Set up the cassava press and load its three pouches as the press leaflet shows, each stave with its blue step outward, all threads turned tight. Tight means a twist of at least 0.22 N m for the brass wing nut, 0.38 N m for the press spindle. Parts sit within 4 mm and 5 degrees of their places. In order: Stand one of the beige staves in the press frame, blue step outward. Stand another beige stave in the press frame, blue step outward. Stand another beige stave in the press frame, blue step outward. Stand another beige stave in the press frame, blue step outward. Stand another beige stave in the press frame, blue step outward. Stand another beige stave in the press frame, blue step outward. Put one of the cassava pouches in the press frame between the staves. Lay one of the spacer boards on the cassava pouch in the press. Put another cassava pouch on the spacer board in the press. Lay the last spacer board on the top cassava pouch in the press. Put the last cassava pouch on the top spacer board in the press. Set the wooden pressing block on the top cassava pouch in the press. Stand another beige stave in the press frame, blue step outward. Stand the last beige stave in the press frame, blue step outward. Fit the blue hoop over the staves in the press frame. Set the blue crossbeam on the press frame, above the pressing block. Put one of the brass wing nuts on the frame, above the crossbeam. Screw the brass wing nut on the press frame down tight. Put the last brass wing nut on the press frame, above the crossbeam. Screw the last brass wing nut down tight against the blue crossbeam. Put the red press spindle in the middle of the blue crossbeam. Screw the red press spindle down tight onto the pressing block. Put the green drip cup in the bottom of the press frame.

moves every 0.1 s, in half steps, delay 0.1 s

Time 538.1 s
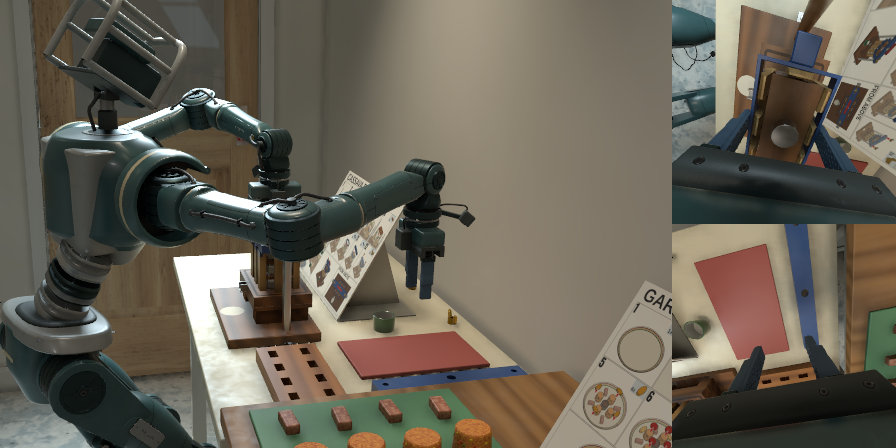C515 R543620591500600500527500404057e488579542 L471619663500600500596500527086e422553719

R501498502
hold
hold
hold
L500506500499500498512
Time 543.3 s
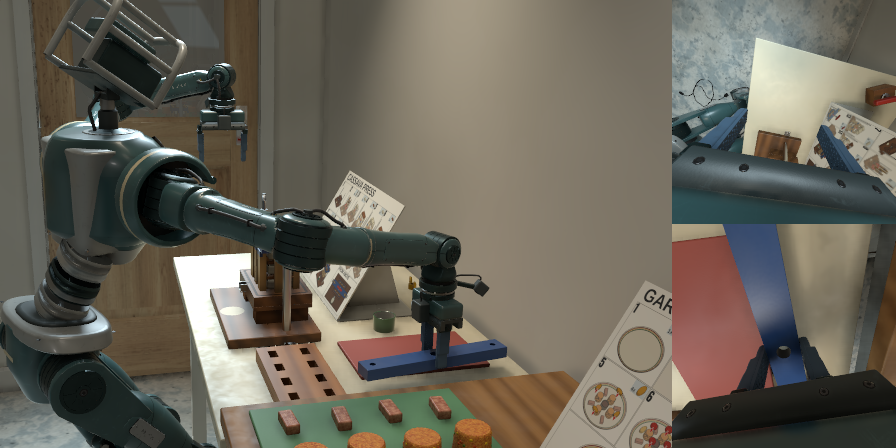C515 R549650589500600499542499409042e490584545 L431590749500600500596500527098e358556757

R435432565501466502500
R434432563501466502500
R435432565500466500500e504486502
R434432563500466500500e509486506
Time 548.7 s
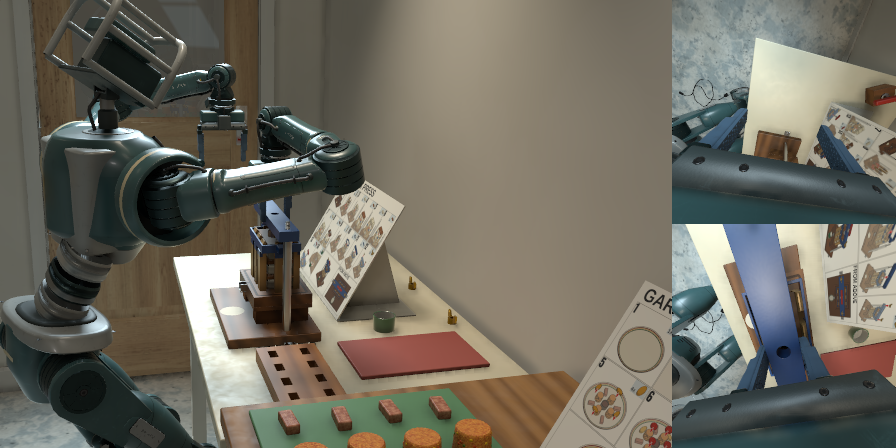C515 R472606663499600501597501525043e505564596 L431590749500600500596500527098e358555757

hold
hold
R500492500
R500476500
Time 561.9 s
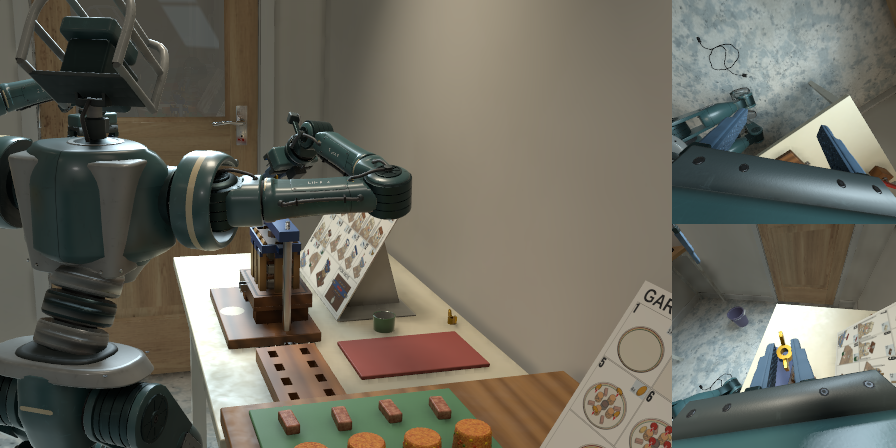C515 R464591695450557565579499562020e528574596 L357590717500600500561500580098e295555679

R480508499
hold
R500500500
hold
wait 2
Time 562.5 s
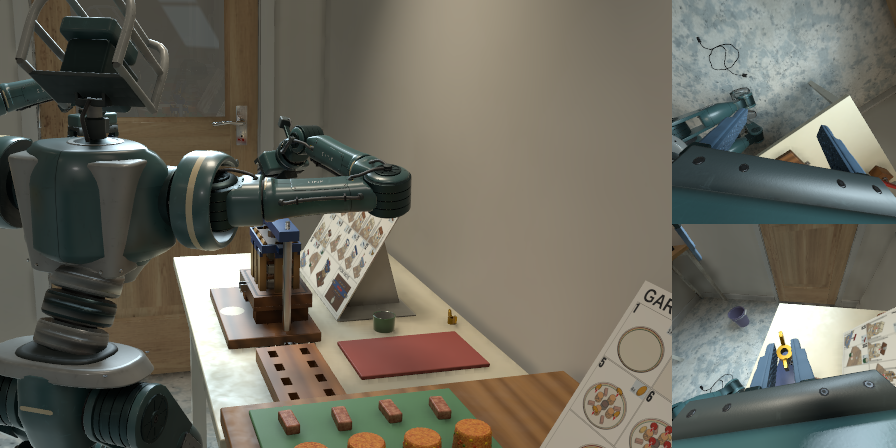C515 R462592695450557565579499562020e528574597 L357590717500600500561500579098e295555679

R502506503
R506514506
R506516506
R502512503
R501506502
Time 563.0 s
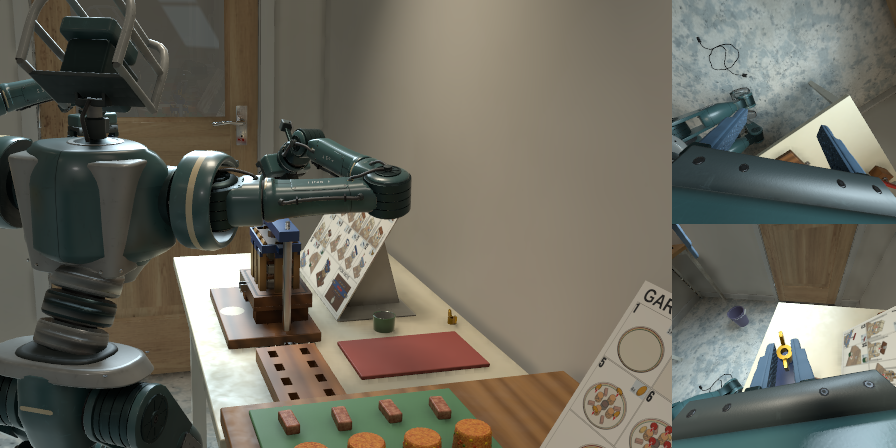C515 R463595696450557565579499562020e528575597 L357590717500600500561500579098e295555679

hold
hold
hold
R500508500
R500514500
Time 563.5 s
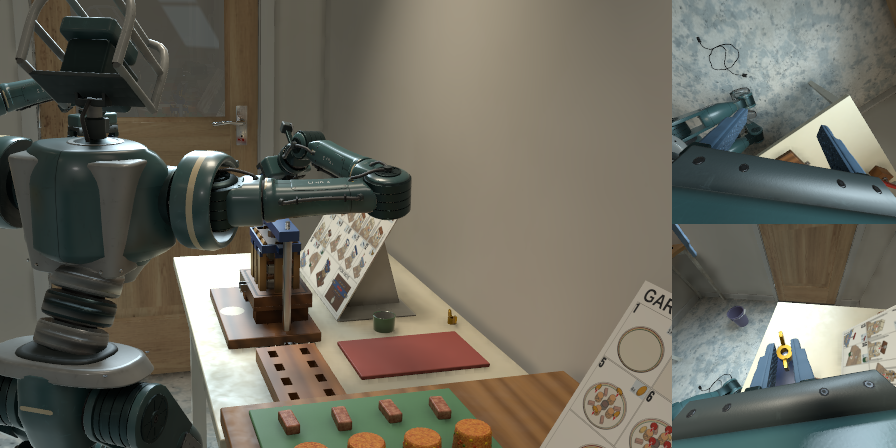C515 R463595696450557565579499562020e528575597 L357590717500600500561500580098e295555679

R499518498
R499516498
hold
R500502500
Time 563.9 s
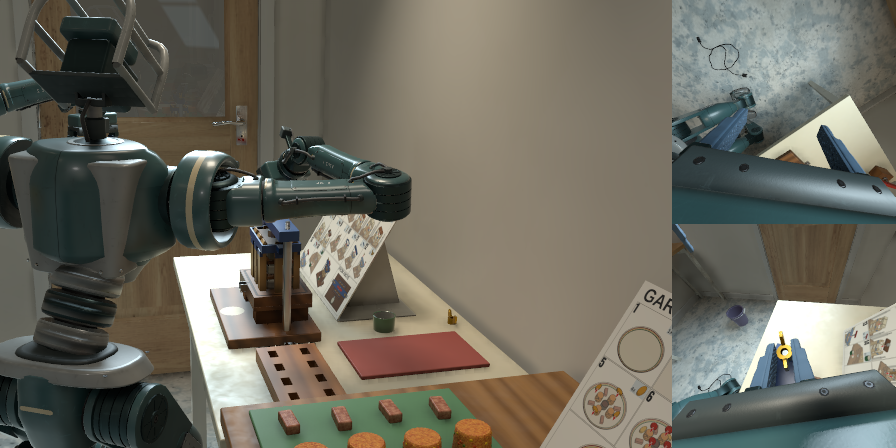C515 R463598696450557565579499562020e528576597 L357590717500600500561500580098e295555679

hold
hold
R500502500500500500518
hold
hold
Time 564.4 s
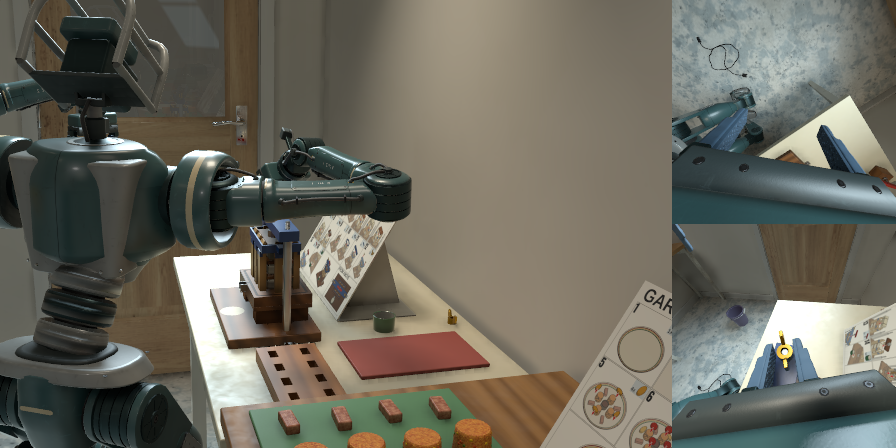C515 R463599696450557565579499562034e528576597 L357590717500600500561500579098e295555679

hold
R500500500495500496500
R500500500485498488500
R500500500478498481500
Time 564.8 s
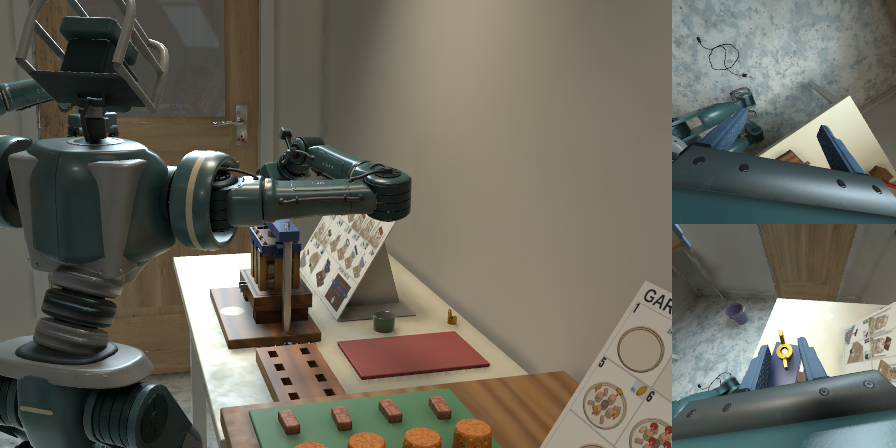C515 R463599696451562562578499562038e528575599 L357590717500600500561500580098e295555679

R499502498474500479500e491470547
R500502500473500477500
R500500500472500476500
R502502499472500476500
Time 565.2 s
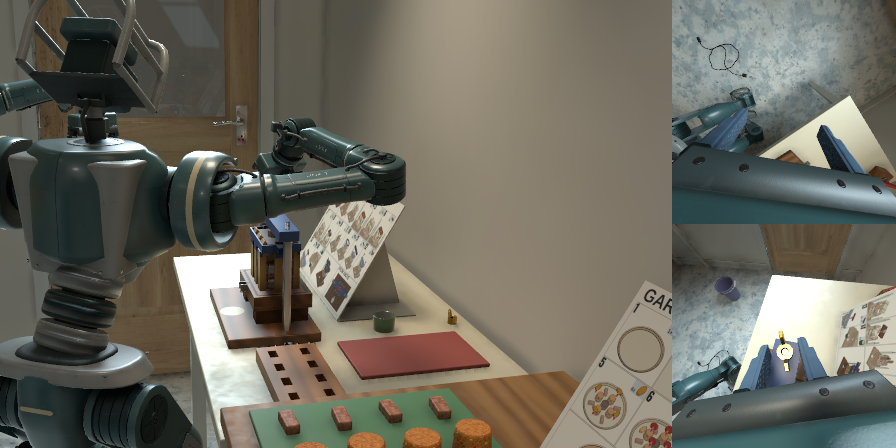C515 R462599696462579548578499563038e525569610 L357590717500600500561500580098e295555679

R501502497472500476500
R502502496473500477500
R502500496473500477500
R502502496470500477500
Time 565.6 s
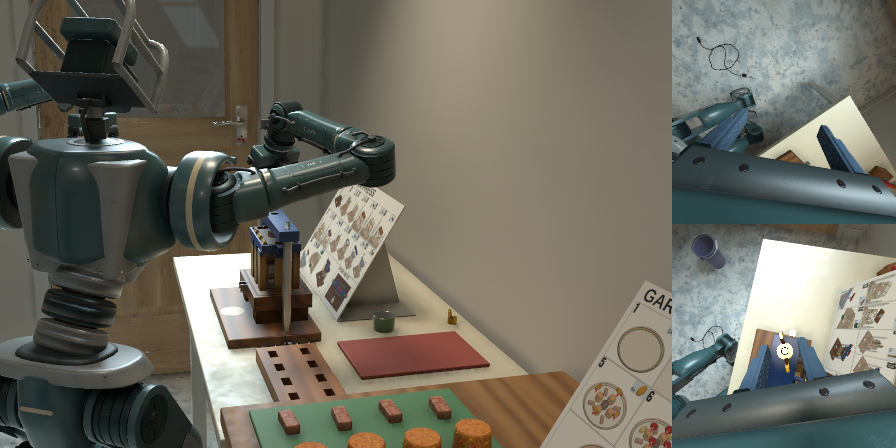C515 R462599695474591532577499563038e522564618 L357590717500600500561500579098e295555679

R502502496472500476500
R502502496473498477500
R502502496473498477500e464468543
R502502496474500479500
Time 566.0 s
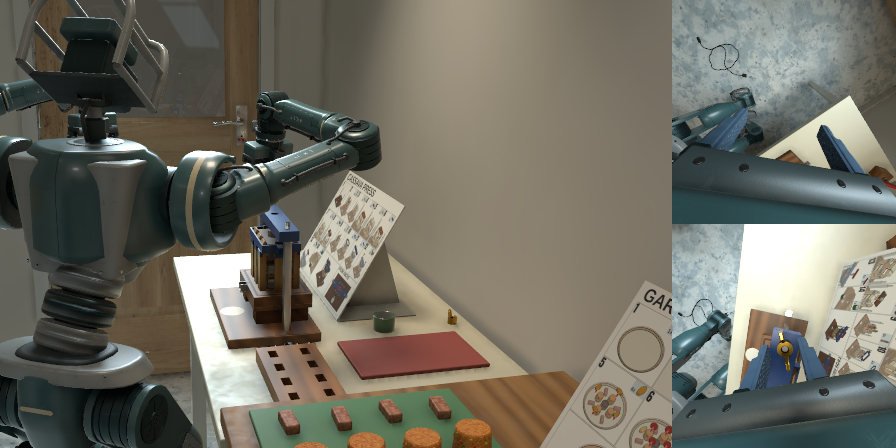C515 R463600694492599510577500564038e513557631 L357590717500600500561500579098e295555679

R501500497482500483500
R502500499488500489500
hold
R500500500
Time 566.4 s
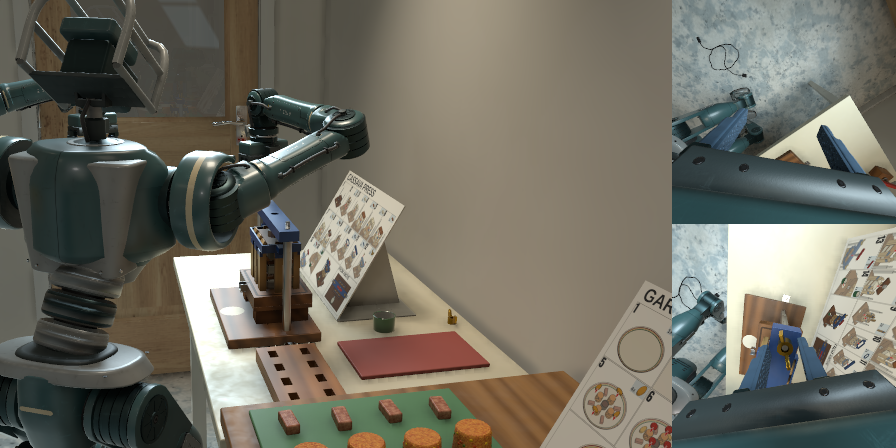C515 R463600694500600500576500564038e509554635 L357590717500600500561500579098e295555679

hold
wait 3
R500502500
hold
R500502500
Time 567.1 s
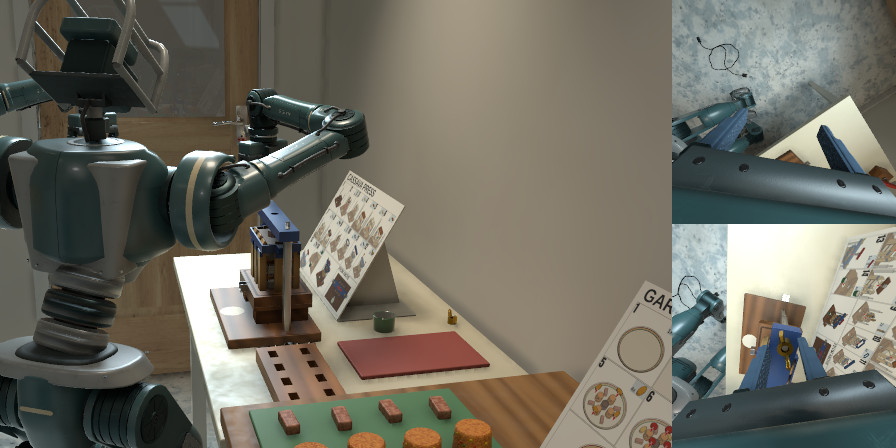C515 R463600694500600500576500564038e509554636 L357590717500600500561500580098e295555679

hold
hold
R501502502500506500500
R501504504500510500474
hold
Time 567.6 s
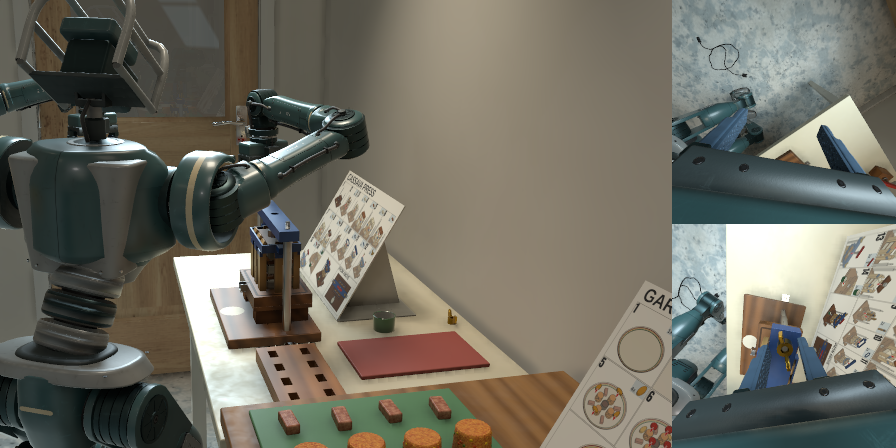C515 R463601694500600500579500562038e508554636 L357590717500600500561500580098e295555679

R501502502
hold
hold
hold
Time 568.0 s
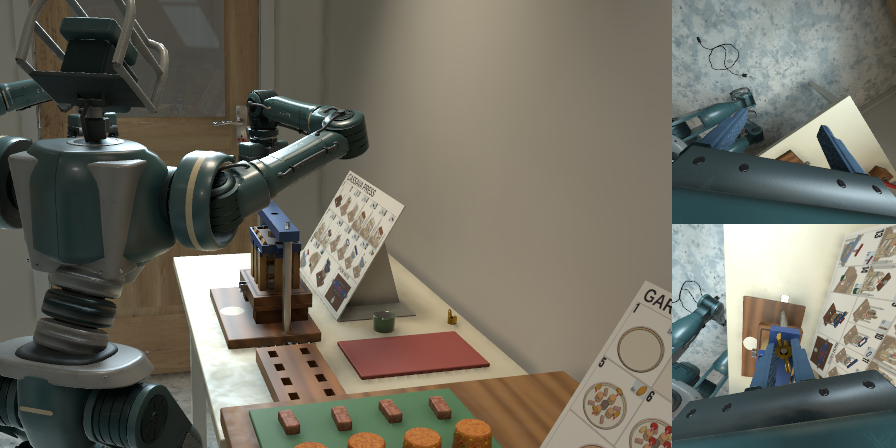C515 R463601694500600500579500561020e508554636 L357590717500600500561500579098e295555679

hold
R500502500
R500504500
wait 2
R502506499500542500500
R502506499500586500500
R502506499500606500500
R502506499502606499500e497484495
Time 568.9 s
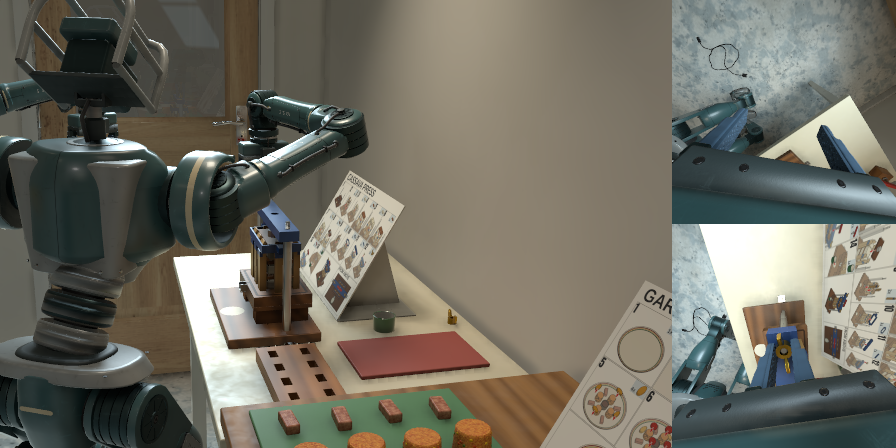C515 R463601694500600500596500527020e508554636 L357590717500600500561500580098e295555679

R502506499502606499500
R502506499500606500500
R502506499500608500500
R502506499500608500500e494482494
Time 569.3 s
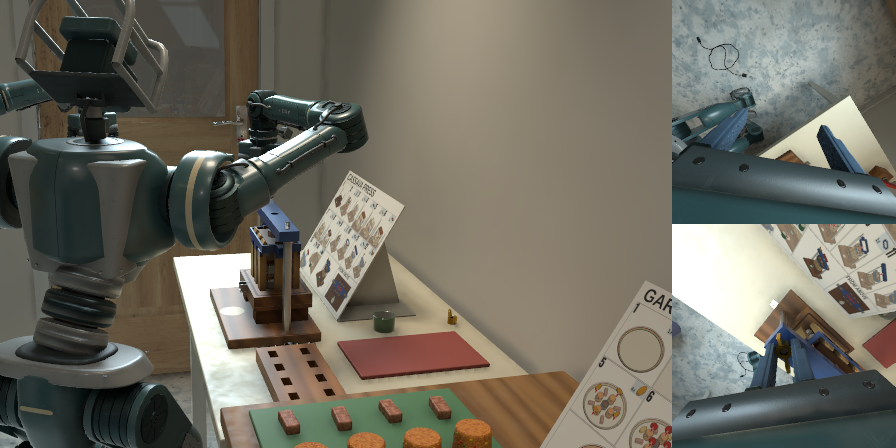C515 R463601694500600500584500446020e507550635 L357590717500600500561500579098e295555679

R502506499500606500490
R503506498500606500500
R503506498500606500500
R503506498500608500500
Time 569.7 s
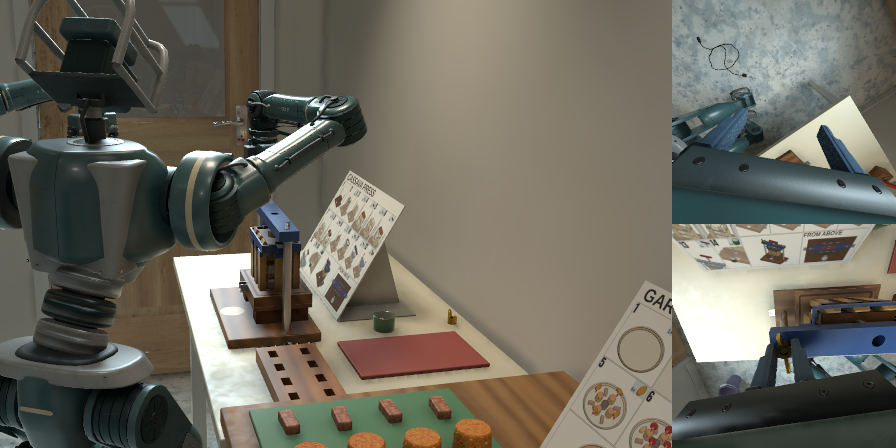C515 R462601695499600500524500403020e506547633 L357590717500600500561500580098e295555679

R504506499500608500500
R504504499500600500510e491478494
R503504498499564498508
R503504498499526498500
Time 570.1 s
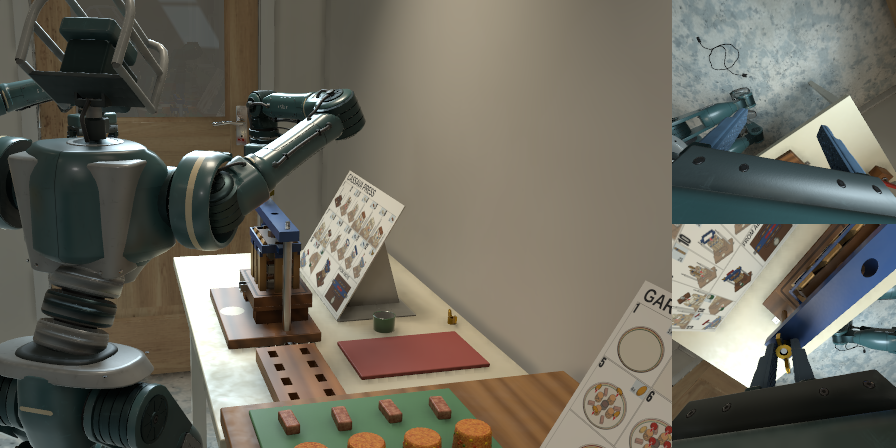C515 R462601695499600500461500408020e505543633 L357590717500600500561500579098e295555679

hold
hold
R500502500
R500498500
R500484500
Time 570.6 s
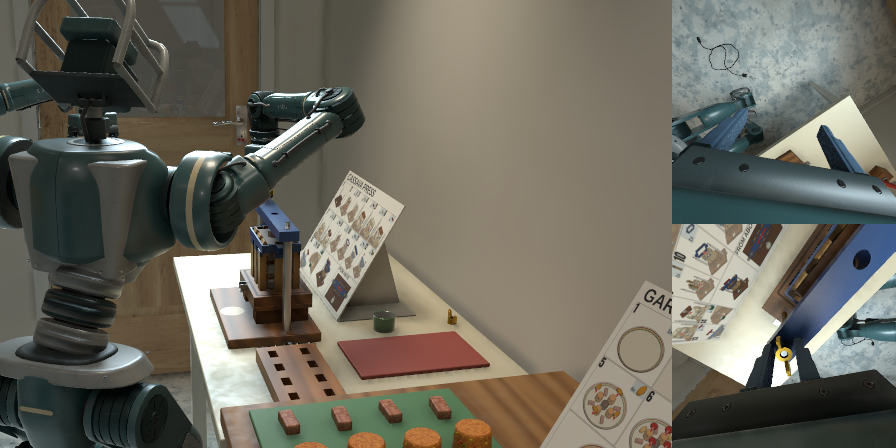C515 R463602694500600500459500409028e505543632 L357590717500600500561500579098e295555679

R500472500
R498474497
R493486490500502500472
R491494482
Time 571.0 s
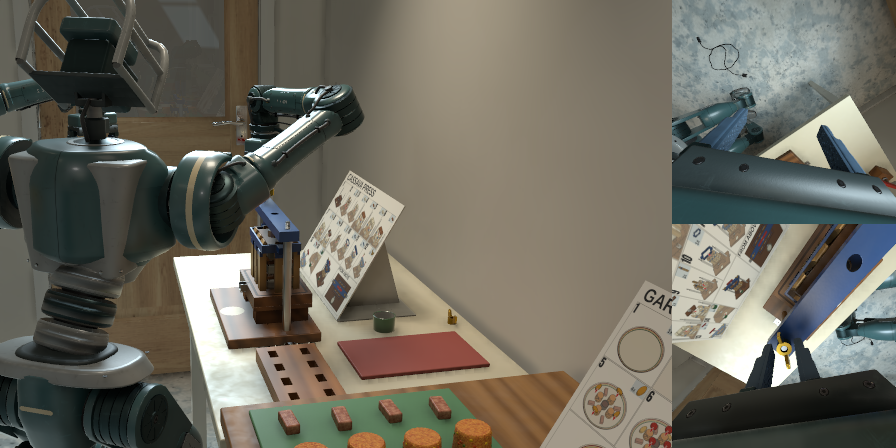C515 R463597694500600500459500409028e504542632 L357590717500600500561500579098e295555679

R489500476500500500500
R489502473
R491504482500498500500
R481504503500486500500
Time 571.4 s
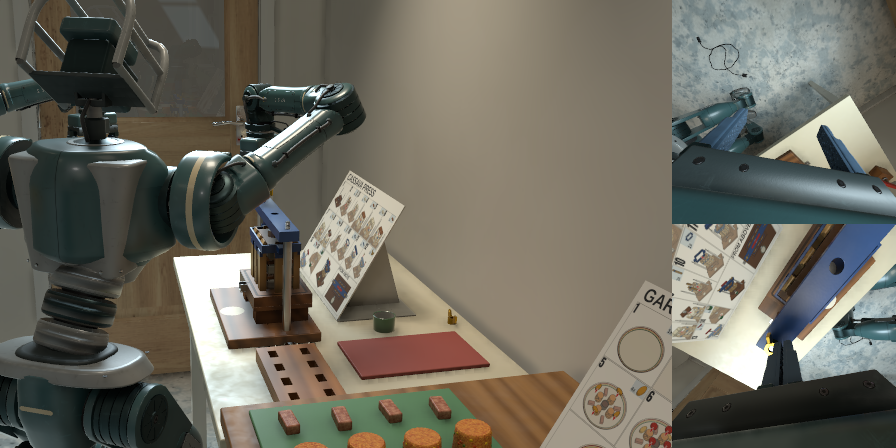C515 R461597689500600500459500409000e506541629 L357590717500600500561500579098e295555679

R473502525500472500500
R481502539500466500500
R497502545500466500500
R516500542500466500500
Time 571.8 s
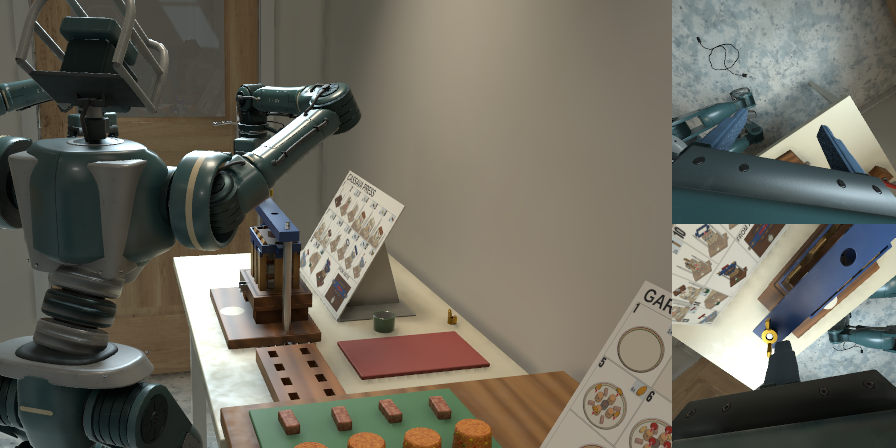C515 R457597693500600500474500404000e502542634 L357590717500600500561500580098e295555679

R529500536500466500500
R539500522500466500500
R545500506500466500500
R547500488500466500500
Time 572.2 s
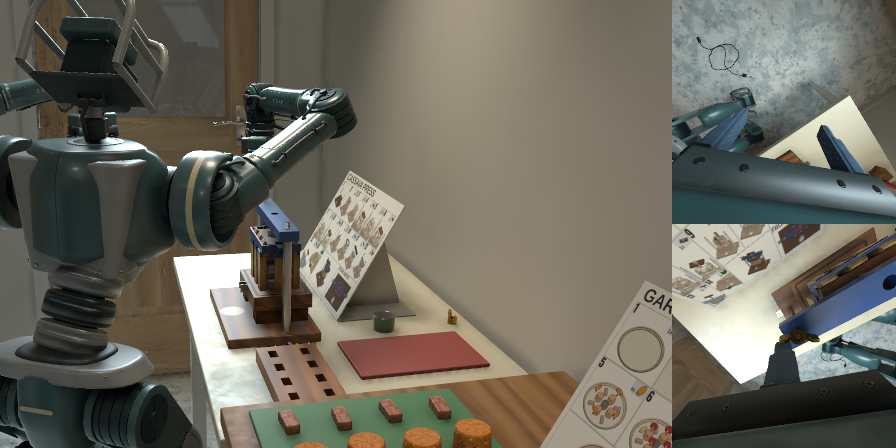C515 R462597700500600500501500400000e503545637 L357590717500600500561500580098e295555679

R539502472500464500500
R521502460500464500500
R505500453499466498500
R487500456499466498500
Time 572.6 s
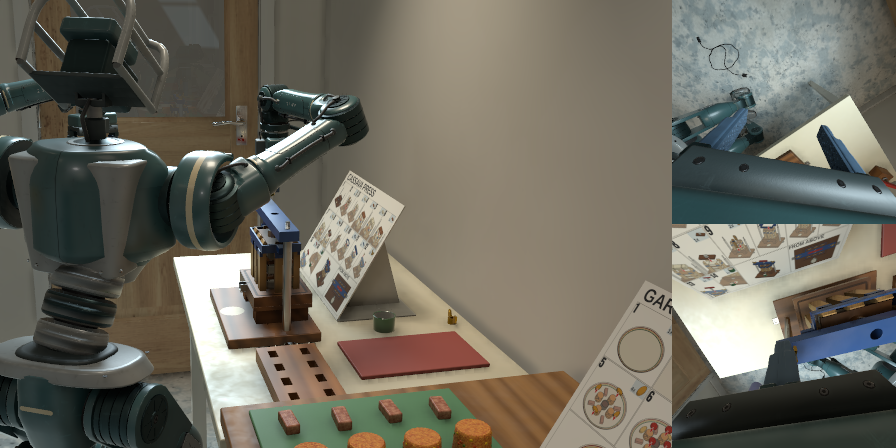C515 R469598695499600500527500404000e509548630 L357590717500600500561500579098e295555679

R475500462499468498500
R480500477497480499500
R491500489498492501500
hold
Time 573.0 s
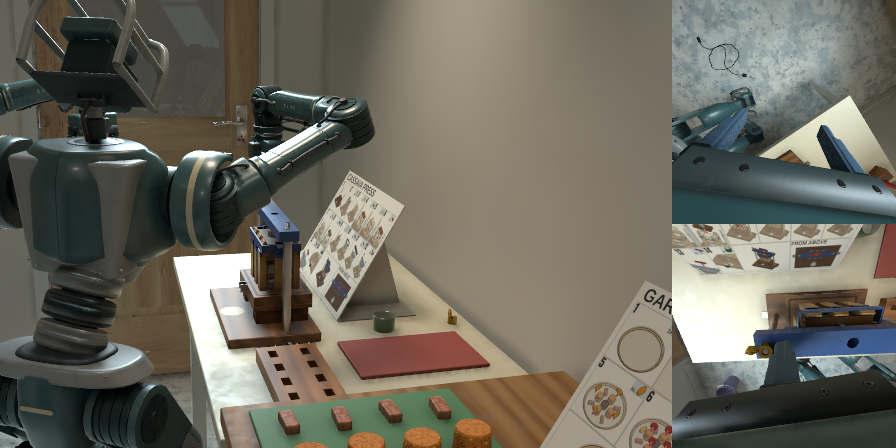C515 R466598688500600500544500410000e510548629 L357590717500600500561500580098e295555679

hold
hold
hold
R478500500500486500500
R461500502500472500500e482490519
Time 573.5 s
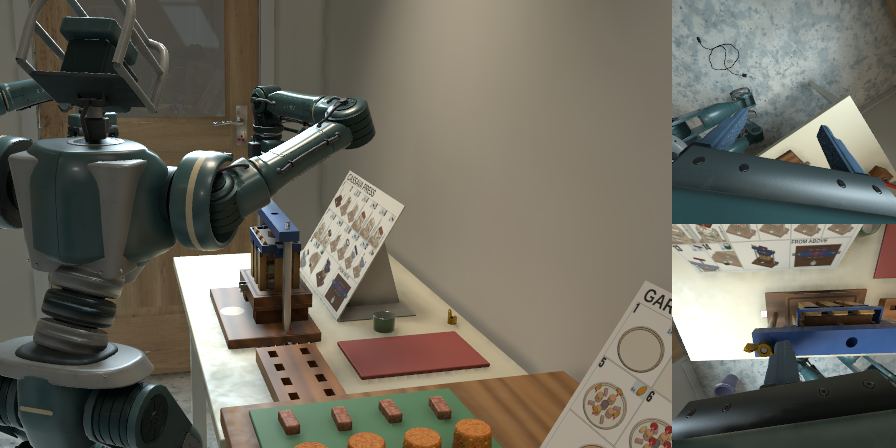C515 R465598688500600500547500412000e510548629 L357590717500600500561500579098e295555679

R454500514500464500500e474490529
R463500527500466500500
R478500539500466500500
R492500546500464500500
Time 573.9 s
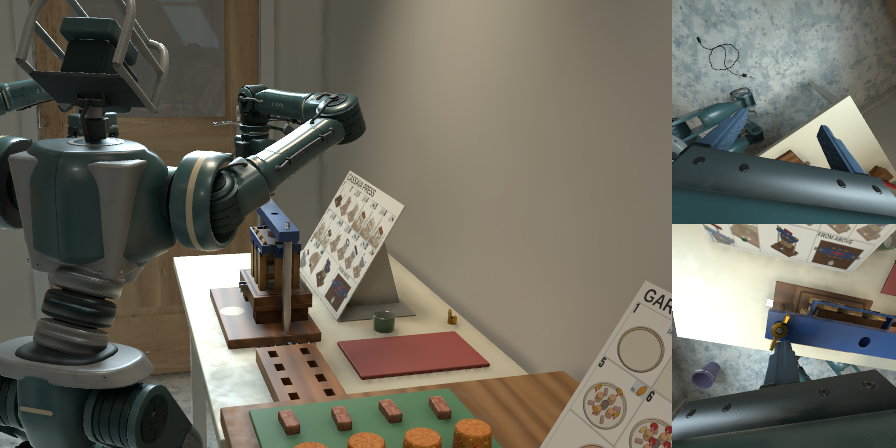C515 R457598693500600500567499426000e505547636 L357590716500600500561500579098e295555679

R511500545500464500500
R527502537500466500500
R541500526503466501500
R547500509500466500500
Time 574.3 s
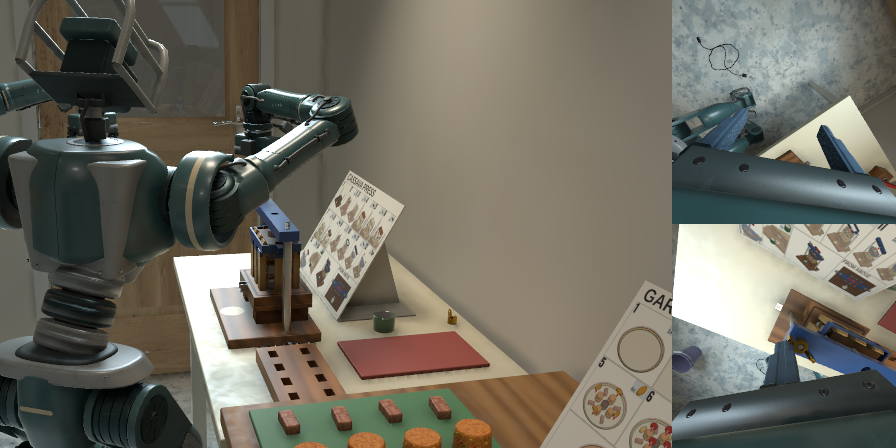C515 R461598700500600500584500445000e503549639 L357590717500600500561500580098e295555679

R545500489500466500500
R538502475500466500500
R524502460500466500500
R508500454500466500500
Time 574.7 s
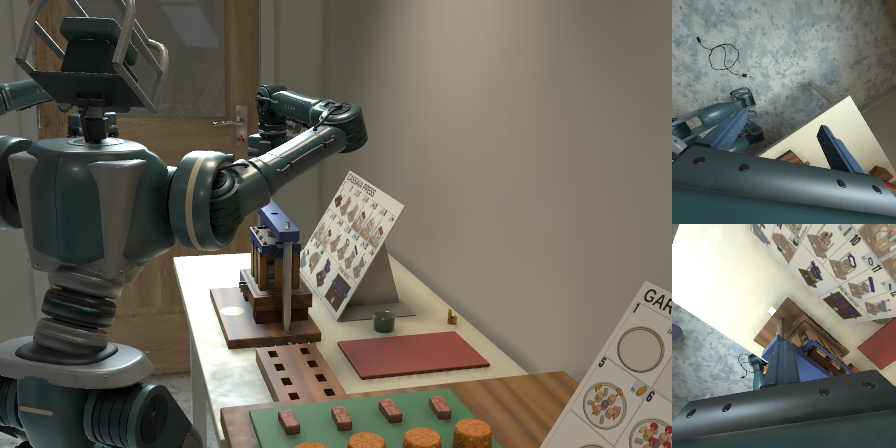C515 R469598696500600500595500468000e509552633 L357590717500600500561500579098e295555679

R490500456499464498500
R475500462499464498500
R462500475500466500500
R455500489498466501500e486490514
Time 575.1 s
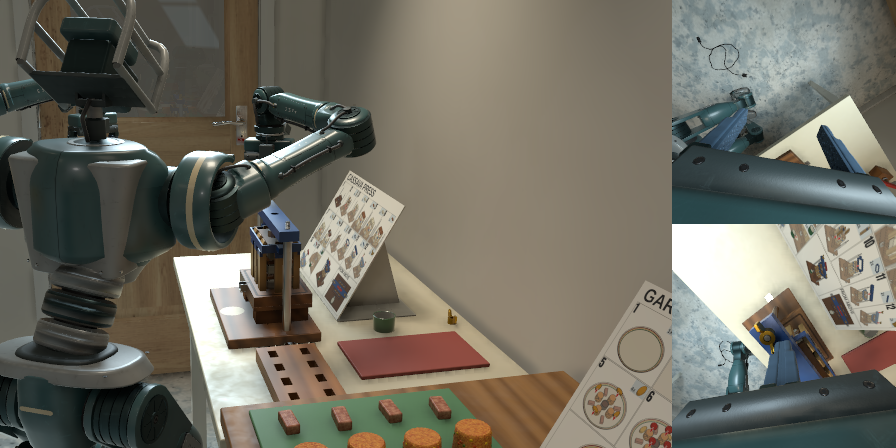C515 R466598689501600500599499490000e511552630 L357590717500600500561500579098e295555679

R453500509498466501500
R459500525498466501500
R475500538500466500500
R489500545500464500500
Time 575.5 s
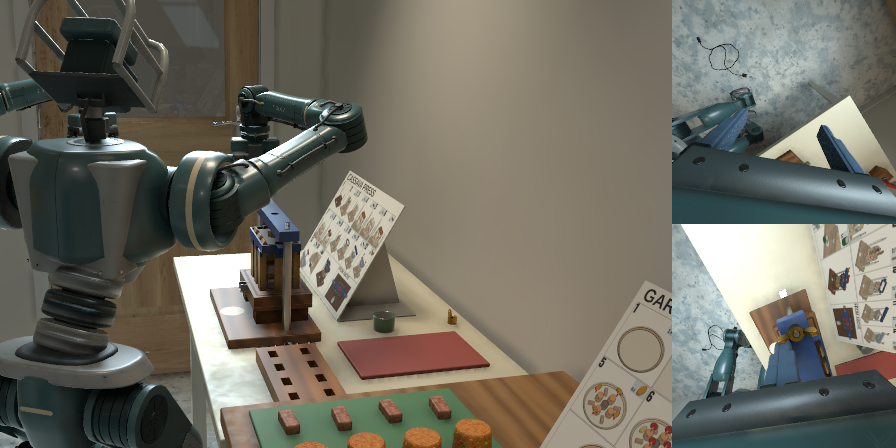C515 R457598692500600500598500517000e506551637 L357590717500600500561500580098e295555679

R508500545500466500500
R525502541500466500500
R539502527500466500500
R547500512502466499500
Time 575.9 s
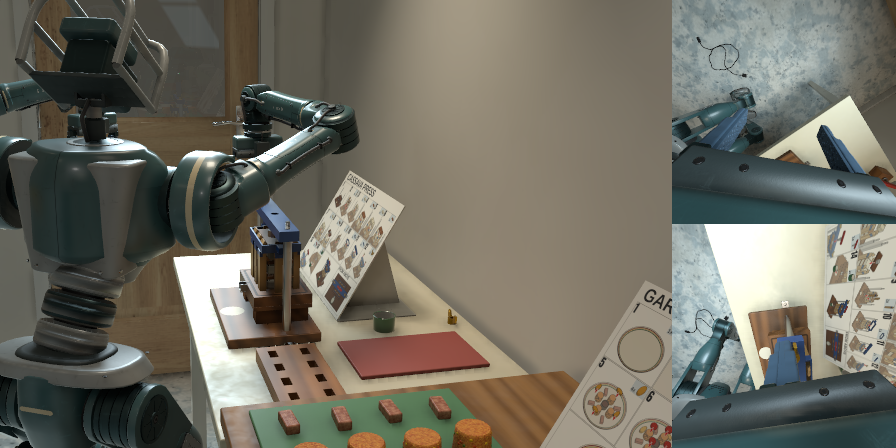C515 R460598700500600499592500539000e504553640 L357590717500600500561500580098e295555679

R545500492502466499500
R538500475500466500500
R525502462500466500500
R513502455499466498500
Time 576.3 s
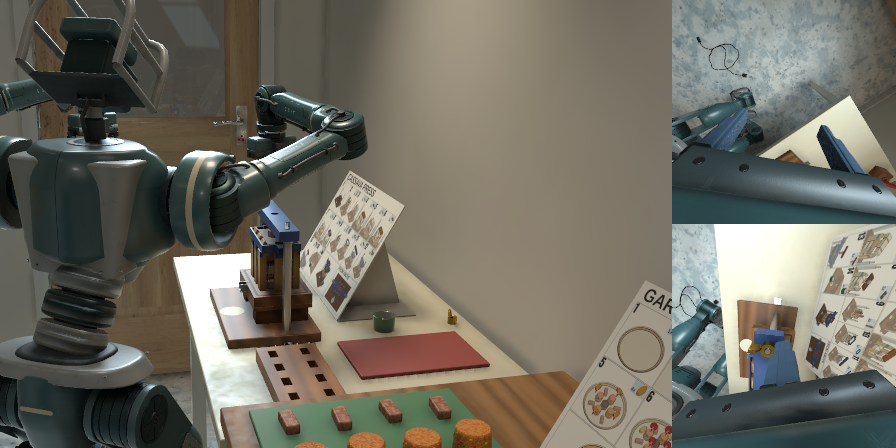C515 R468598697500600500580500560000e508555637 L357590717500600500561500580098e295555679

R493500454499464498500
R476500461498464501500
R462500472498466501500e497492499
R455500487498466501500
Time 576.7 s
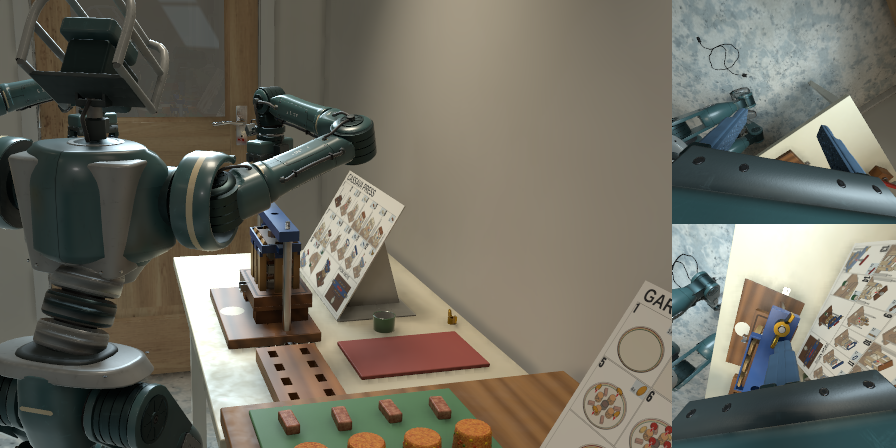C515 R465598689500600501560499580000e512556632 L357590717500600500561500580098e295555679

R452500508498466501500
R458502523498464501500
R471500536500464500500
R488500544500466500500
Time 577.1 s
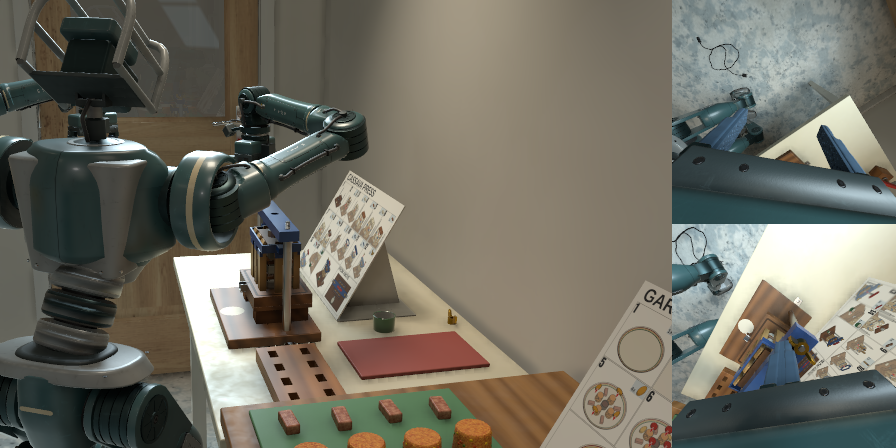C515 R457599691500600500540500592000e508555636 L357590717500600500561500579098e295555679

R508500545500466500500
R522500543500466500500
R537500531502466499500
R545502513502466499500
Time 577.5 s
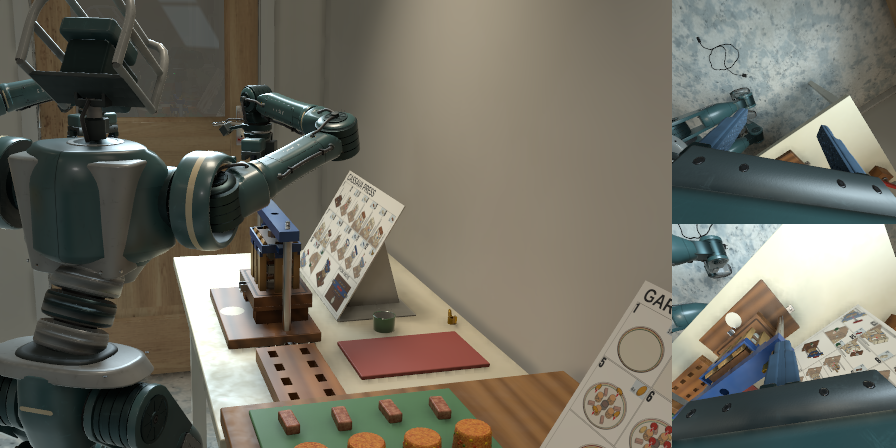C515 R460599700500600500514500599000e505557641 L357590717500600500561500580098e295555679

R546500493500466500500
R541500482500468500500
R525500483500480500500
hold
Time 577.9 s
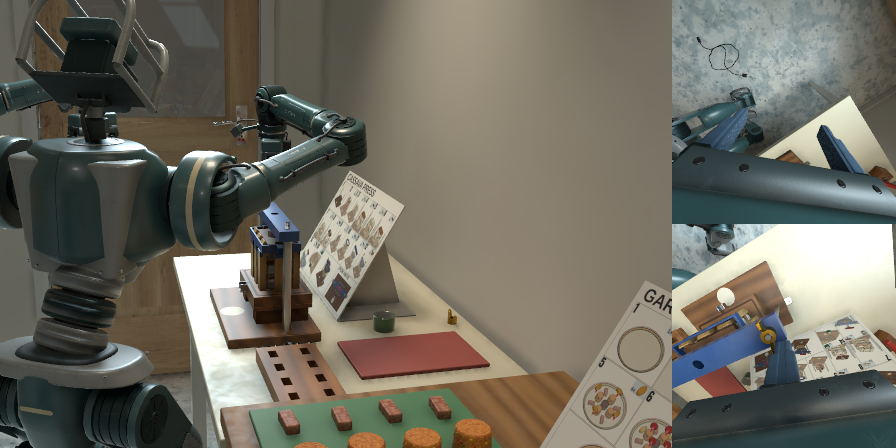C515 R468599698500600500492500600000e509559637 L357590717500600500561500579098e295555679

hold
hold
R500488500
R499478498500500500532
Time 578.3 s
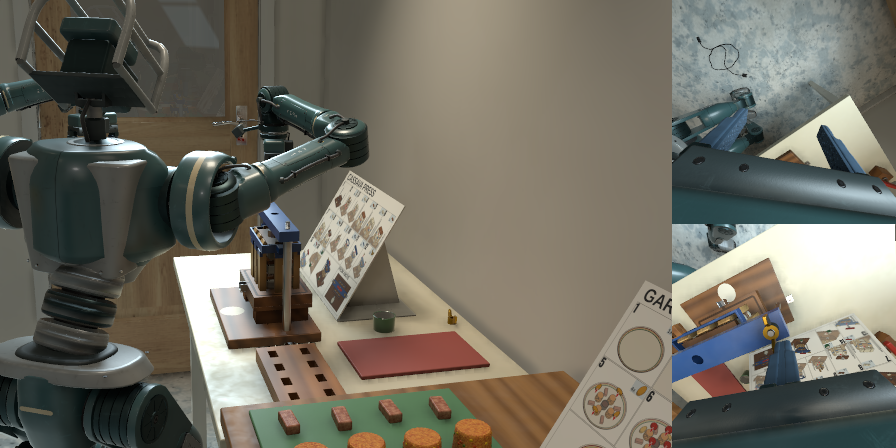C515 R468598698500600500492500600000e509559637 L357590717500600500561500580098e295555679

R488480493
R479492487500498500500
R475498483
R475500483500498500519
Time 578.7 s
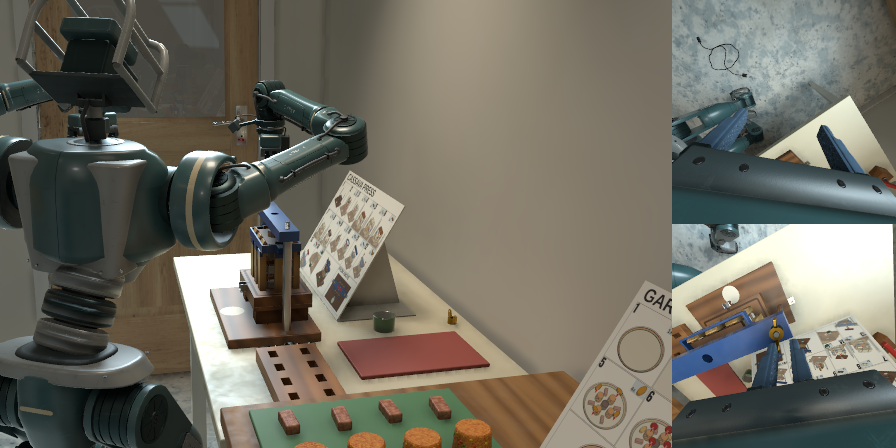C515 R465595696500600500491500600026e509557637 L357590717500600500561500580098e295555679

R483500489
hold
hold
R500504500
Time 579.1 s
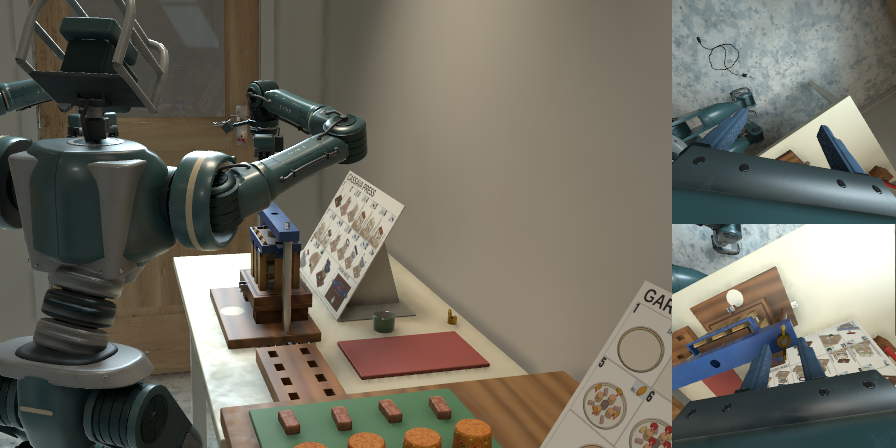C515 R463595694500600500491500600036e508557637 L357590717500600500561500579098e295555679

R500516500
R500528500e503506498
R500532500
R500528500
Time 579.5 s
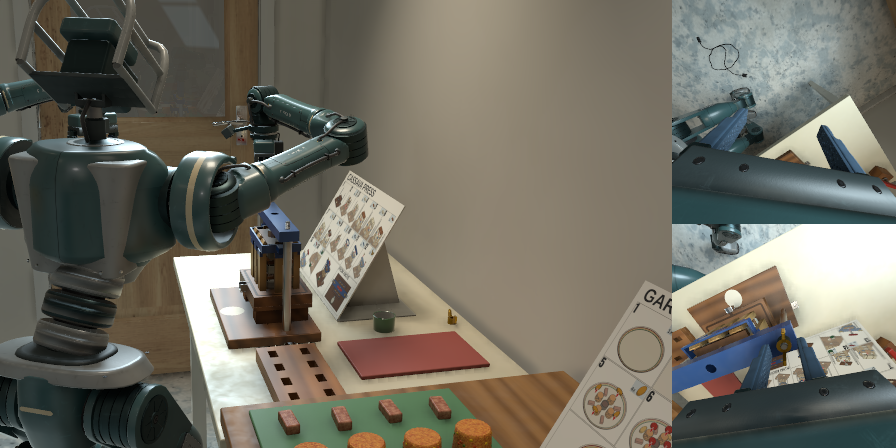C515 R463600694500600500491500600036e509558637 L357590717500600500561500580098e295555679

R500518500
hold
hold
R500500500500500500476
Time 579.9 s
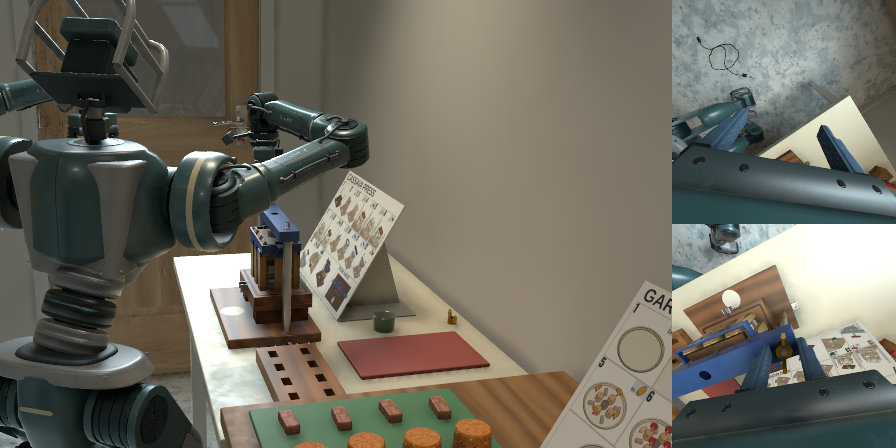C515 R463602694500600500491500600036e509559637 L357590717500600500561500580098e295555679

hold
hold
hold
hold
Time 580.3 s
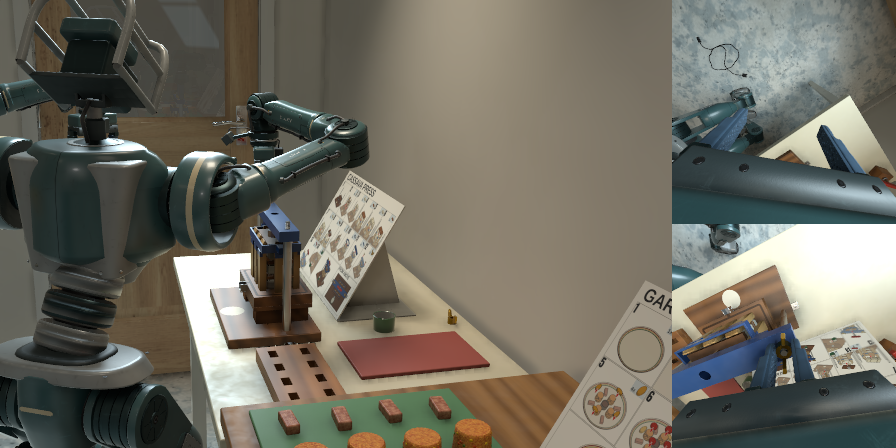C515 R463602694500600500491500600020e509559637 L357590717500600500561500579098e295555679

hold
R500500500500506500500
R500500500500540500490
R500500500500576500500
R500500500501594502500
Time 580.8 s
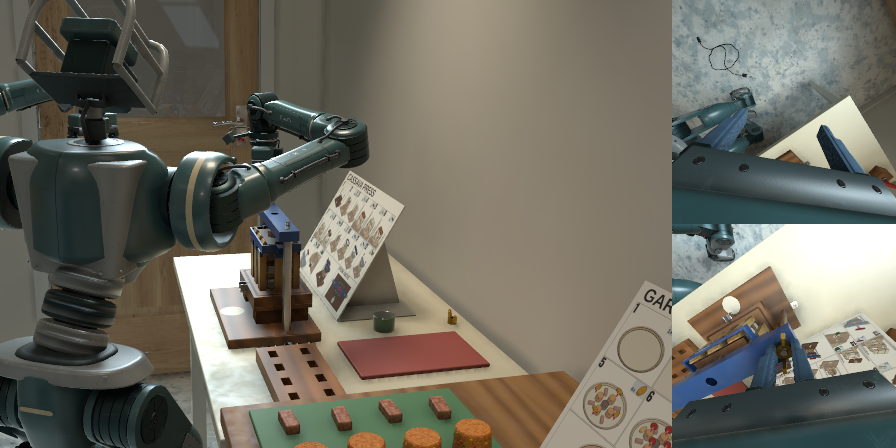C515 R463602694500600500518500598020e509559637 L357590717500600500561500579098e295555679

R502500499503598501500e500484493
R502500499502598499500
R502500499502600499500
R502500499502600499500
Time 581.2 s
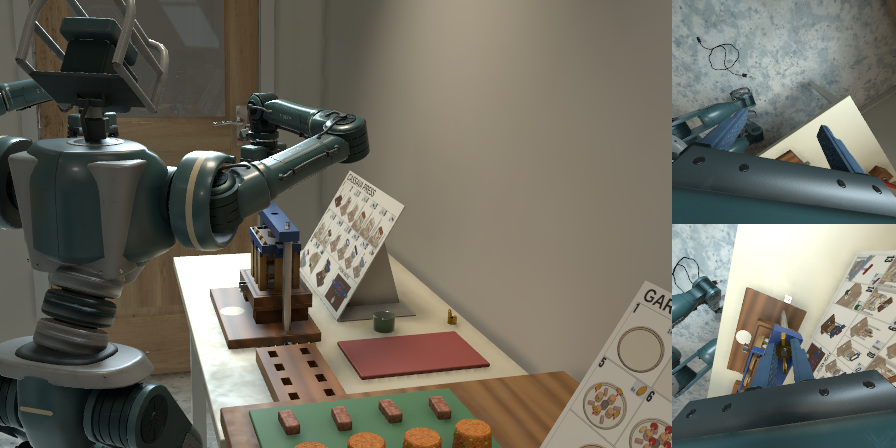C515 R463602694500600500578500563020e509556636 L357590717500600500561500580098e295555679

R500500500502598499500
R501500502502598499500e497484495
R501500502503600501500
R503500501503600501500
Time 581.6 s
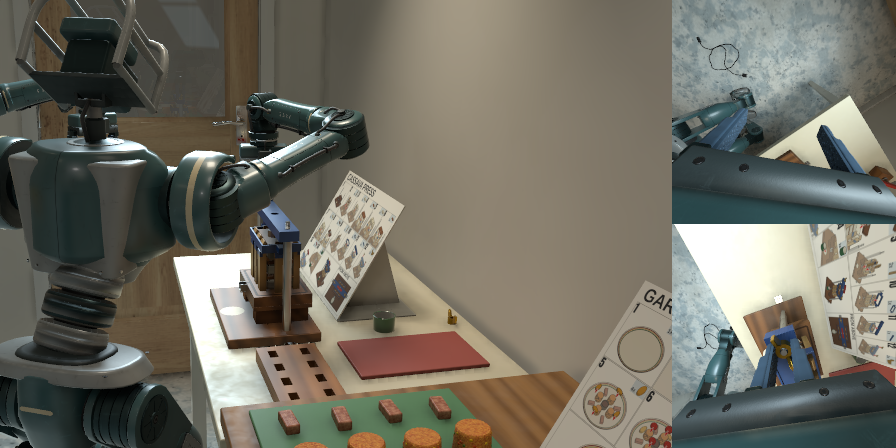C515 R463602694500600500600500498020e508554635 L357590717500600500561500580098e295555679

R503500501500594500500
R503500501499562498500
hold
hold
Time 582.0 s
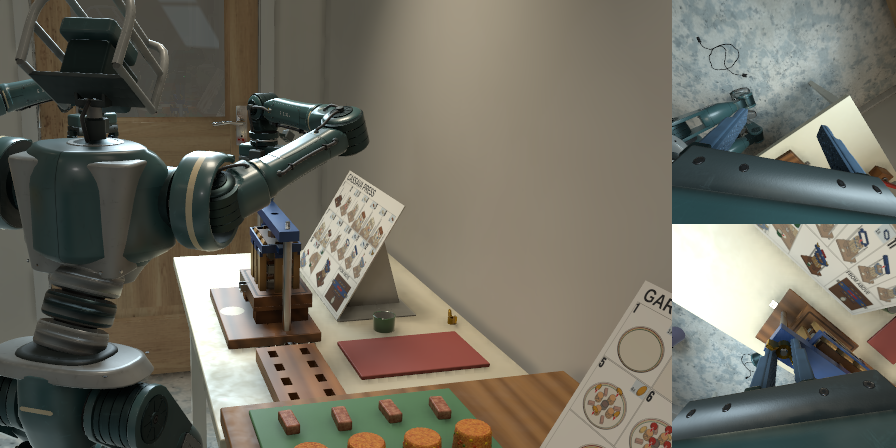C515 R463602694499600500590501457021e508553635 L357590717500600500561500580098e295555679

hold
R503500501499504498512
hold
R502500499
hold
